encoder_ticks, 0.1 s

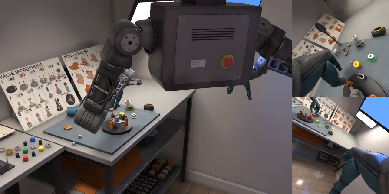R joints -50 46 37 127 74 -56 -30, 330 -418 168, 0 0 -100, 86 50 1, 96, tips 15 -12 123, 21 106 124, 4 106 125, -13 107 122. L joints 5 24 -30 114 -6 -83 37, 481 198 105, -3 17 -99, -99 -10 1, 15, tips 15 -26 124, 15 -68 125, 6 -44 74, -10 -40 66. Torso joints 502. Base. Camera -975 498 738, 89 -28 -37, -29 -96 3
1476,2576,2466,3491,2886,1410,1711,96,15,-12,123,21,106,124,4,106,125,-13,107,122,2109,2320,1712,3342,1978,1108,2469,15,15,-26,124,15,-68,125,6,-44,74,-10,-40,66,502,0,0,2048

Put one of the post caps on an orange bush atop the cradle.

1476,2576,2466,3492,2886,1410,1711,96,15,-12,123,21,106,124,4,106,125,-13,107,122,2135,2341,1676,3313,2000,1160,2393,15,15,-26,124,15,-67,125,6,-44,74,-10,-40,65,502,0,0,2048
